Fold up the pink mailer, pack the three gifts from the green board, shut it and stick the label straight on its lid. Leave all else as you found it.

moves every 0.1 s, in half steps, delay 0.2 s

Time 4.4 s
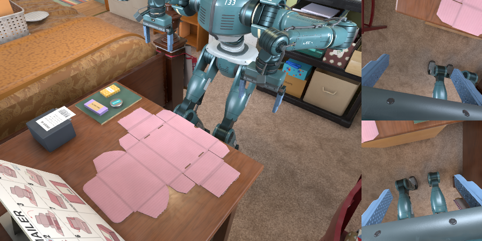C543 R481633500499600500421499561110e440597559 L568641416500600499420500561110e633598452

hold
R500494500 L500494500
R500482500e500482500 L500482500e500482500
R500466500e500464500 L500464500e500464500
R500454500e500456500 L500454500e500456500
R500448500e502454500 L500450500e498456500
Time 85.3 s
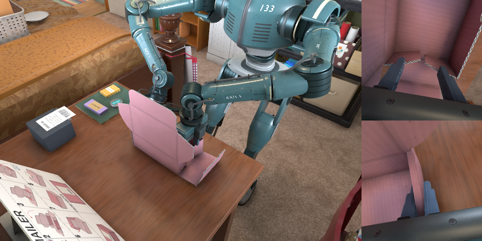C543 R469678415464581454422500563009e462599500 L511667388499600500564501577059e584595384

L536426495513456513500
L537446493519438511500
L527466490525424510500
L509478493526418504503e541498491
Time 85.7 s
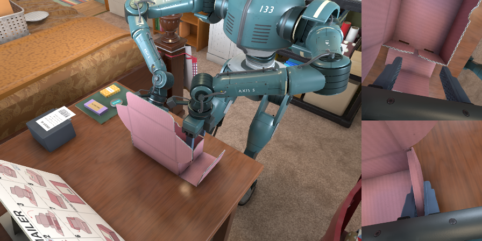C543 R469678414464581454422500562009e462599500 L518657388494600506549498587067e594589380

L494486496526418498500e516494497
L486486497526418496500
L486488495527418494500
L490490493525420494500
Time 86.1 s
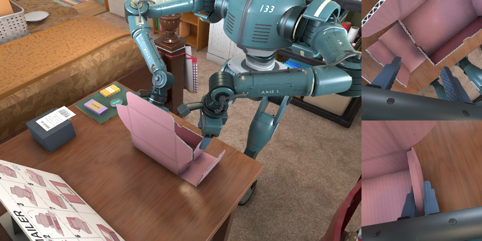C543 R469678414464581454422500563009e462599500 L520650387483597518491481598070e604588378

L499494488521426493500e520496497
L526504470511446491500e530494496
L552518452501472490500e540496497
L556546450504488498500
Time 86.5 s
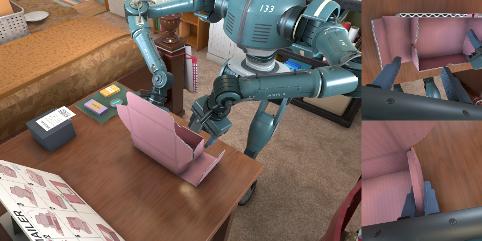C543 R469678414464581454422500562009e462599500 L518648385475594523437466570070e607588377

L543572459511496511500
L515592481515500517500
L488598505513500517500
L473590518507500511500e478546502
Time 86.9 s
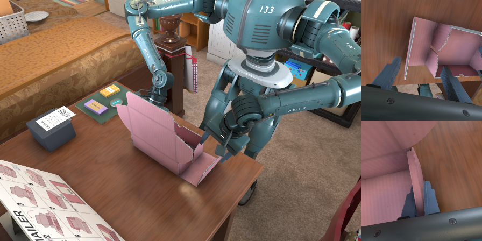C543 R469678414464581454422500563009e462599500 L529657375472593524428463558070e617593376

L472570522
L483540515
L496514506500500500500
hold
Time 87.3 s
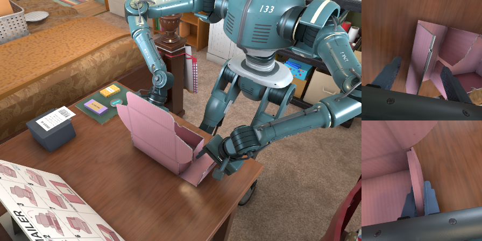C543 R469678414464581454422500563009e462599500 L525676378464589530431453556070e614603376

L500500500
hold
hold
L500500502
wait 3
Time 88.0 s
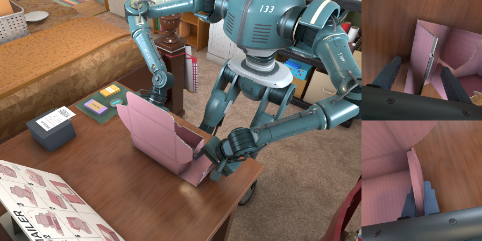C543 R469678414464581454422500562009e462599500 L524678379464588530431453556070e613604377

L494504502500500502500
L486508503
L483506507
L481502509502500502500
L487490507507500509500
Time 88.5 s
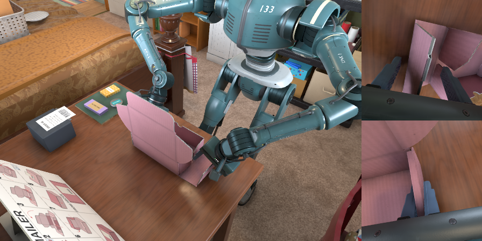C543 R469678414464581454422500563009e462599500 L523678379464588530432453556071e612605377

L494474504511500515500
L496464502513500519500
L494462504515500519500
L491464507513500515500
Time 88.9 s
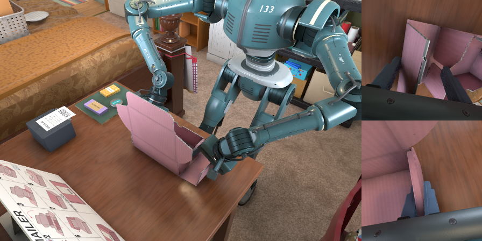C543 R469678414463581454422500563009e462599500 L521675381459585533434447554071e613606377

L491470507509500511511
L504488498507500509500
L517508485507500509511
L517528485506500506500
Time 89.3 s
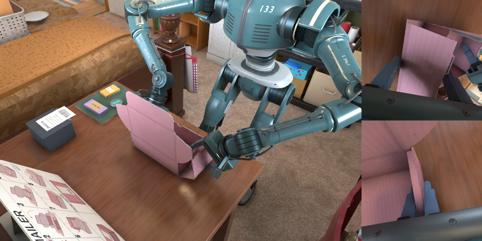C543 R469678414464581454422501563009e462599501 L519668382450576541441435548077e617607377

L509536491504500504500e502516504
L502526496
hold
hold
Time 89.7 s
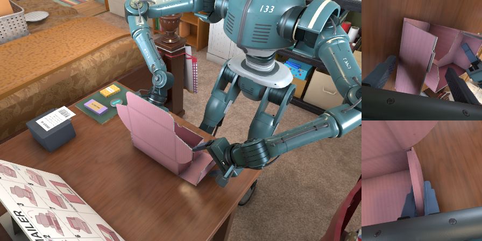C543 R469678414463581454422500563009e462599500 L522672379446572544444430546088e620611378

L500500500
hold
L494504502
L488506505
L485504509
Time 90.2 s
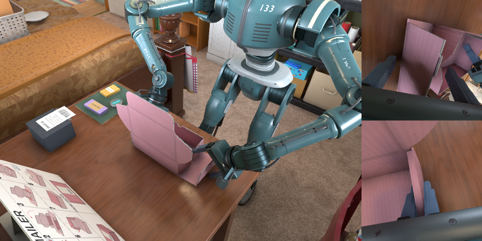C543 R469678414463581454422500563009e462599500 L522673379446572544445430545088e620611378

L485498511502500502500
L485492511506500506500
L489486507505500508500
L491480507505500508500
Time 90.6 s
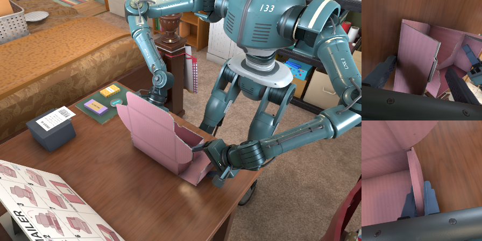C543 R469678414463581454422500563009e462599500 L520674381446571544445430545088e618612378

L491474507508500507500
L487468511509500509500
L481462515511500513500
L477462516513500517500
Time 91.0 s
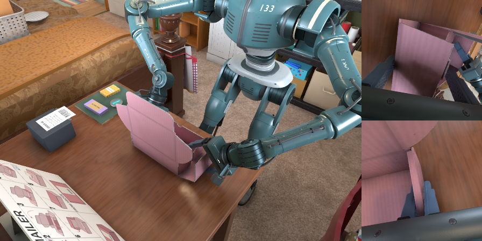C543 R469678415463581454422500563009e462599500 L518670382442566547449425542088e619613378

L475464518515500519500
L475474518513500517500
L479484517511500515464
R502504500502500500500 L489496509507500509500
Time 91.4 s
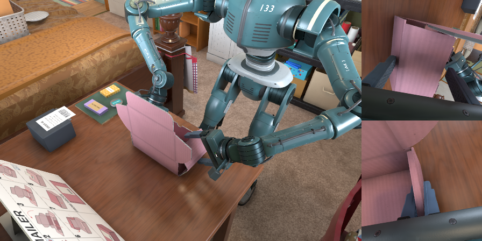C543 R469678415464581454422501563009e462599500 L513661386435554553458416534088e619615379

L498508500
L502518496498500498500e498500500
L504520496496500496483e498494498
L504514498
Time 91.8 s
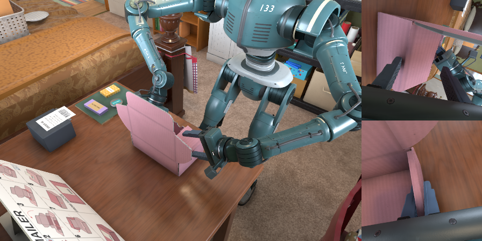C543 R469678415463581454422500563009e462599500 L511660388432547556463412530065e618618379

L500506500496500494500
L496510504480500474500
L491512507463500455500
L487516507452496448500
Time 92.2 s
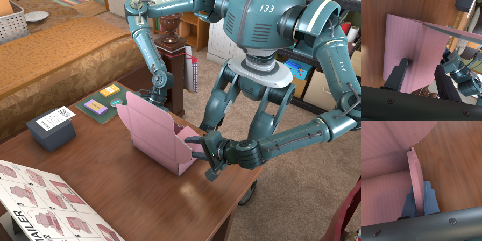C543 R469678415463581454422500563009e462599500 L512663387433551554460414532048e618617379

L488518501443492450500e422398498
L488520497437488457500
L488520493436488465497
L491522487439490478500
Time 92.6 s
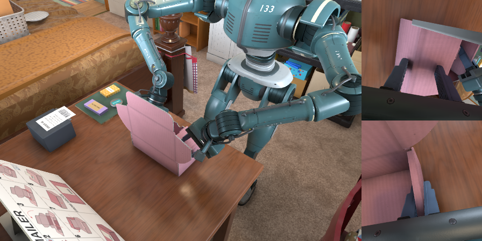C543 R469678415463581454422500563009e462599500 L510666389457586528434449555048e605599377

L493528483443492488500
L497532484450496498493
L497532482455498509489e473522508
L497534482463498515500e492542497
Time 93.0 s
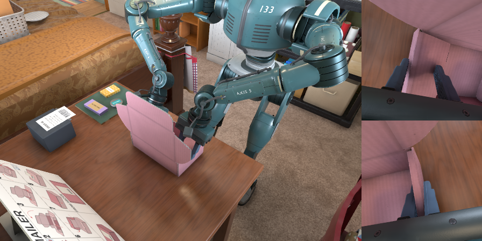C543 R469678415463581454422500563009e462599500 L508671386473595482423490563045e587585383

L495532486472498520500e502546494
L499520490485500513500e511536493
L503508492496500504486e513524493
L507502492e508508497
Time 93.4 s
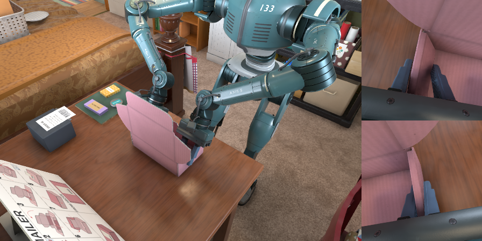C543 R469678415463581454423500563009e462599500 L507677383464583456423500563034e584591384

L509500491500498500490
L509502493498498498490
L507502492496498496490
L504504494496500496490
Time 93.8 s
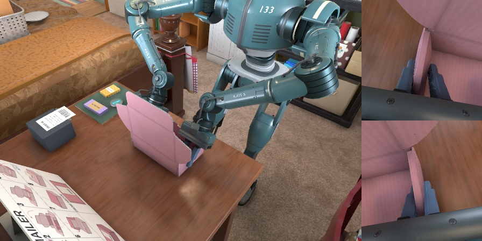C543 R469678414463581454422500563009e462600500 L507678382461581456423498564024e587594382

L502504496498500496491
L502504496498498496492
L500504498498498496493
L498504500498500498495
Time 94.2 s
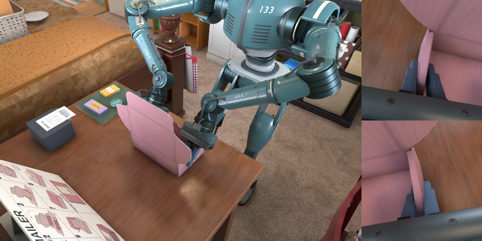C543 R469678414463581454423500563009e462599500 L508678382461581455423498564014e588593382

L498504500500500498495
hold
hold
L498512500500500500506
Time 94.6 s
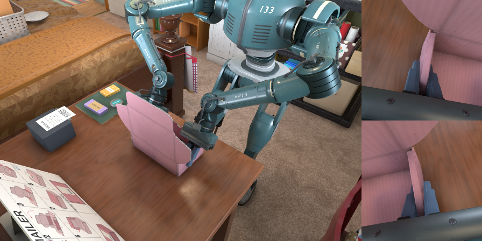C543 R469678415463581454423500563009e462599500 L509678381462581454423500563009e588593382

L498522498500502500500
L498530498
R500504500 L496534496502500498506
L496540496502500498500
